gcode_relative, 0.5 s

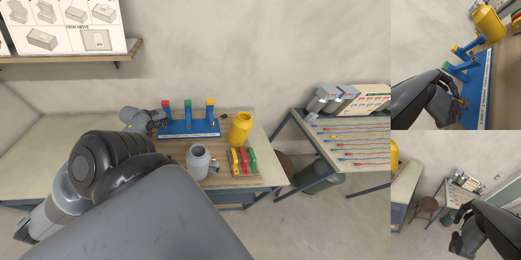R 588 -344 336, 0 -1 -100, 91 42 0, 7, tips 17 30 107, 25 63 109, 6 44 75, -13 40 66. L 249 567 175, 12 25 -96, -97 -19 -17, 0, tips 17 -34 108, 24 -53 110, 6 -45 65, -13 -42 57. Base. Head 53 50. Camera 96 62 712, 38 52 -76, 80 -60 0

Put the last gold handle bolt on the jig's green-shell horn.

T1 G91 G1 X0.0 Y0.0 Z0.0 A0.0 B0.0 C0.0 S6.9
T2 G91 G1 X0.0 Y0.0 Z0.0 A0.0 B0.0 C0.0 S9.4
T2 M100 (thumb) 1.1 5.2 0.3
T2 M100 (index) 1.2 -10.0 0.2
T2 M100 (middle) 0.0 0.0 6.1
T2 M100 (ring) -0.1 2.0 6.1
